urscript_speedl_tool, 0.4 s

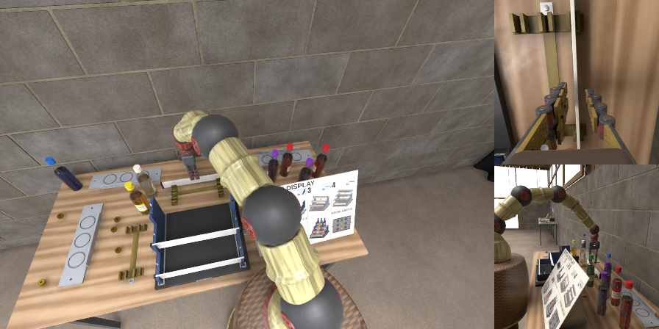R -260 897 673, -1 100 1, -20 -1 98, 28. Base. Camera 1722, 0 77 63, 100 0 0

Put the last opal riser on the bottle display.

speedl(in_tool([0.002, -0.001, 0.074, -0.02, -0.01, 0.02]), a=5)
rq_move(201)
set_base([0.000, 0.000, 0.000])
